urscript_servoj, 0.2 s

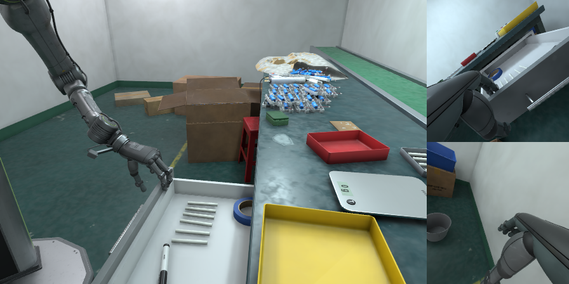R joints 36 15 99 11 -97 12, 728 -265 913, 0 0 -100, 100 0 0, 114, tips 18 -13 147, 25 124 148, 5 125 149, -15 125 145, -33 123 122. L joints -44 21 117 -31 -38 69, 225 515 639, 21 19 -96, -74 -62 -28, 67, tips 18 -13 148, 29 -98 149, 7 -98 149, -12 -48 79, -25 -46 71. Torso joints 722. Camera 969 246 1143, -75 51 -41, 57 82 -1
servoj([0.6347, 0.2604, 1.7363, 0.1997, -1.7011, 0.2081]) # right
rq_move(0) # right
set_thumb([0.018, -0.013, 0.147]) # right
set_index([0.025, 0.124, 0.148]) # right
set_middle([0.005, 0.125, 0.149]) # right
set_ring([-0.015, 0.125, 0.145]) # right
set_little([-0.033, 0.123, 0.122]) # right
servoj([-0.7721, 0.3630, 2.0412, -0.5412, -0.6578, 1.1966]) # left
rq_move(105) # left
set_thumb([0.018, -0.013, 0.148]) # left
set_index([0.029, -0.098, 0.149]) # left
set_middle([0.007, -0.098, 0.149]) # left
set_ring([-0.012, -0.048, 0.079]) # left
set_little([-0.025, -0.046, 0.071]) # left
set_torso([0.722])

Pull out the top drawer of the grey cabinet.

servoj([0.6350, 0.2600, 1.7354, 0.1991, -1.7005, 0.2079]) # right
servoj([-0.8383, 0.2955, 2.0766, -0.5503, -0.6169, 1.1523]) # left
rq_move(112) # left
set_thumb([0.017, -0.012, 0.148]) # left
set_index([0.028, -0.093, 0.149]) # left
set_middle([0.007, -0.097, 0.149]) # left
